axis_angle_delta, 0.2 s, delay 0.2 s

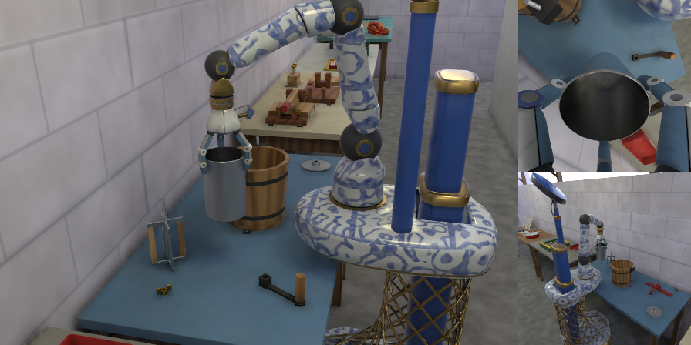R 398 159 319, 1 0 -100, -41 91 0, 104, tips 0 -60 147, 52 30 147, -52 30 147. Base. Camera 2 1314 814, 23 -89 -40, -97 -24 -2

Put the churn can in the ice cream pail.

position: 0.1 -8.1 7.0; rotation: -0.01 0.01 -1.00 19.0; gripper: 8.9; thumb: 0.0 1.7 0.0; index: -2.4 -1.2 -0.2; middle: 2.4 -1.3 -0.2
base: 0.0 0.0 0.0
